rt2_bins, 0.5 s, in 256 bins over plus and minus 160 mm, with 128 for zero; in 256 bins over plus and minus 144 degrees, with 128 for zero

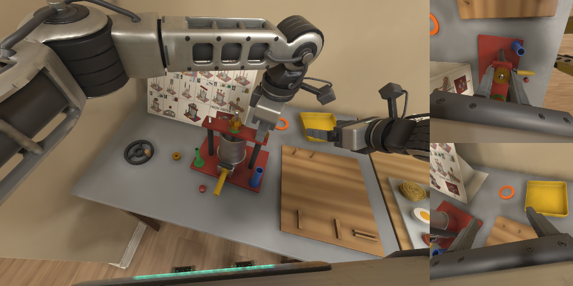R 402 -331 176, 73 18 -66, 24 -97 0, 90. L 382 -144 200, 0 1 -100, -84 54 0, 29. Base. Head -4 54. Camera 113 -5 529, 59 -4 -81, -7 -100 0

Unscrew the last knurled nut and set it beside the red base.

0 128 128 128 128 128 128 46 128 128 128 127 128 185 255 128 128 128 128 128
